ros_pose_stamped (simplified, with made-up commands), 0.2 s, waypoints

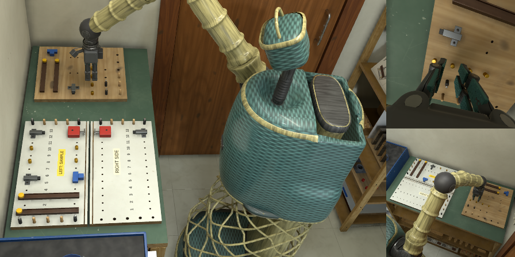R 752 -373 93, 0 1 -100, 16 -99 -1, 31. Base. Camera 479 1203 1472, -9 -69 -72, -99 -1 14
pose: {position: {x: 0.7518, y: -0.3732, z: 0.0929}, orientation: {x: -0.997, y: -0.080, z: -0.002, w: 0.004}}
gripper: {position: 0.0305}
base: {forward: 0.0000, left: 0.0000, turn_left: 0.000}

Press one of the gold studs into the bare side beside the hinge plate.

pose: {position: {x: 0.7649, y: -0.4248, z: 0.0917}, orientation: {x: -0.997, y: -0.079, z: -0.003, w: 0.001}}
base: {forward: 0.0001, left: 0.0000, turn_left: 0.000}
